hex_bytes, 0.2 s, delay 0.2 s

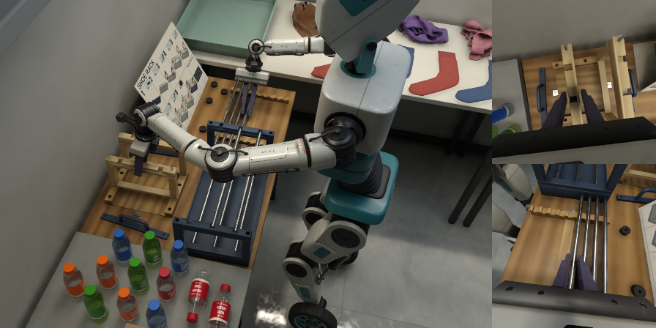R 65 1420 1542, -11 85 -51, -98 0 22, 18. L -294 1306 1128, -19 98 4, 22 0 97, 37. Base. Camera 2174, 3 75 66, 100 -4 0

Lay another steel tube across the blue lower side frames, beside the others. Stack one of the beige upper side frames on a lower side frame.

800800800800800800DC6800800800800800800B69800800800
